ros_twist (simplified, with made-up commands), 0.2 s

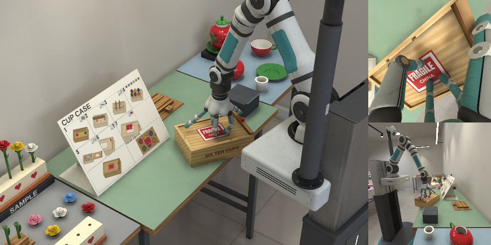R 488 -42 88, 6 -2 -100, -92 38 -6, 45, tips 0 -31 147, 112 -37 129, 18 25 146, -18 25 146, -111 -36 131. Base. Camera -713 1315 1435, 58 -57 -59, -70 -71 -1

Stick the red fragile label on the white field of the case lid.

twist: {linear: {x: -0.001, y: 0.001, z: 0.027}, angular: {x: 0.00, y: 0.00, z: 0.00}}
gripper: {position: 0.045}
thumb: {thumb_x: 0.000, thumb_y: 0.000, thumb_z: 0.000}
index: {index_x: 0.000, index_y: 0.000, index_z: 0.000}
middle: {middle_x: 0.000, middle_y: 0.000, middle_z: 0.000}
ring: {ring_x: 0.000, ring_y: 0.000, ring_z: 0.000}
little: {little_x: 0.000, little_y: 0.000, little_z: 0.000}
cmd_vel: {linear: {x: 0.000, y: 0.000}, angular: {z: 0.00}}
